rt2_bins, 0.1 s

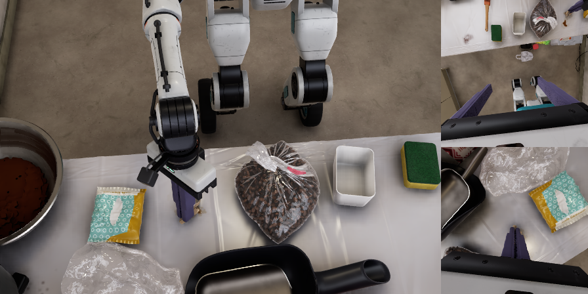R 695 -278 17, 19 -1 -98, -72 -68 -14, 3. L 392 126 370, 0 0 -100, 0 -100 0, 128. Camera 1117 -248 958, -51 5 -86, 8 100 0

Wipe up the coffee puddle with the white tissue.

0 129 131 128 128 127 128 244 128 128 128 128 128 128 0
